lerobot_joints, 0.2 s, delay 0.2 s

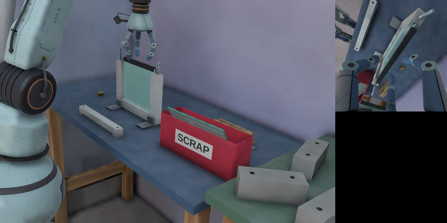R joints -36 8 93 -6 69 23, 374 263 238, -1 2 -100, 97 25 0, 59, tips 0 -38 147, 32 18 147, -32 19 147. Torso joints 146. Base. Camera -85 -907 512, 42 83 -36, 90 -43 5
{"j1.pos": -36.1, "j2.pos": 8.2, "j3.pos": 93.1, "j4.pos": -5.7, "j5.pos": 69.2, "j6.pos": 22.8, "grip.pos": 42, "thumb_x.pos": 0.0, "thumb_y.pos": -38.4, "thumb_z.pos": 146.6, "index_x.pos": 32.4, "index_y.pos": 18.3, "index_z.pos": 146.9, "middle_x.pos": -32.4, "middle_y.pos": 18.6, "middle_z.pos": 147.0, "t1.pos": 145.9, "forward.pos": 0.0, "left.pos": 0.0, "turn_left.pos": 0.0}

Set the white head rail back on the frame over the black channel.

{"j1.pos": -41.1, "j2.pos": -2.3, "j3.pos": 107.4, "j4.pos": -7.5, "j5.pos": 65.7, "j6.pos": 27.0, "grip.pos": 44, "thumb_x.pos": 0.0, "thumb_y.pos": -39.8, "thumb_z.pos": 146.5, "index_x.pos": 34.1, "index_y.pos": 19.4, "index_z.pos": 146.8, "middle_x.pos": -34.5, "middle_y.pos": 19.6, "middle_z.pos": 146.9, "t1.pos": 145.9, "forward.pos": 0.0, "left.pos": 0.0, "turn_left.pos": 0.0}
